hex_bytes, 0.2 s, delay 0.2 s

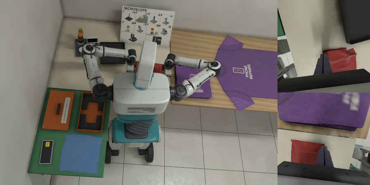R 383 1755 1082, 0 100 0, -6 0 -100, 2. L 107 1754 1100, 0 100 0, 6 0 100, 2. Base. Camera 1789, 9 88 47, 99 -10 0

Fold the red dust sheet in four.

7FF84F83E800800800FFF8077AC834800800800FC8800800800
